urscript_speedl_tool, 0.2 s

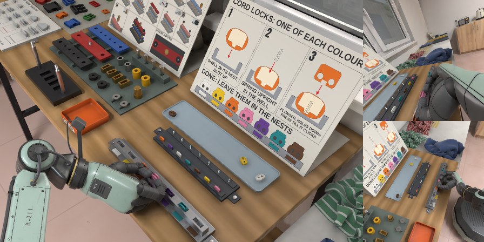R -64 682 514, 63 56 54, 65 0 -76, 6, tips 22 37 128, 24 73 130, 8 52 84, -13 49 74. Base. Camera 713, -1 70 72, 100 1 0

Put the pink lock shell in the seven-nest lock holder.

speedl(in_tool([0.000, 0.000, 0.000, 0.00, 0.00, 0.00]), a=5)
rq_move(240)
set_thumb([0.000, -0.013, 0.004])
set_index([0.000, 0.011, 0.005])
set_middle([0.000, 0.000, 0.000])
set_ring([0.000, 0.000, 0.000])
set_base([0.000, 0.000, 0.00])
